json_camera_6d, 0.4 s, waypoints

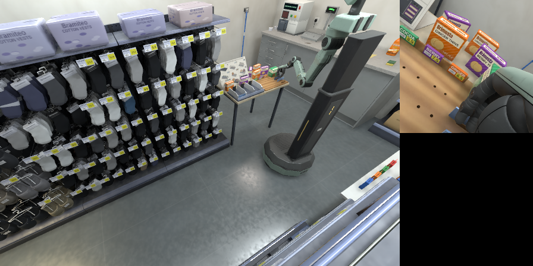R 983 -703 2026, 5 70 71, -46 -62 64, 13, tips 19 40 149, 31 72 150, 8 72 150, -14 49 80. Base. Camera 1900, -6 -70 -71
{"arm": {"position": [0.983, -0.703, 2.026], "rotation": [-0.885, 0.359, -0.298, -0.464, -0.616, 0.637], "gripper": 0.013, "thumb": [0.019, 0.040, 0.149], "index": [0.031, 0.072, 0.150], "middle": [0.008, 0.072, 0.150], "ring": [-0.014, 0.049, 0.080]}, "base": [0.000, 0.000, 0.000]}

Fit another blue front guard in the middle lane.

{"arm": {"position": [1.015, -0.709, 2.048], "rotation": [-0.885, 0.365, -0.290, -0.463, -0.612, 0.641], "gripper": 0.012, "thumb": [0.020, 0.040, 0.149], "index": [0.031, 0.072, 0.150], "middle": [0.008, 0.072, 0.150], "ring": [-0.014, 0.049, 0.080]}, "base": [0.000, 0.000, 0.000]}
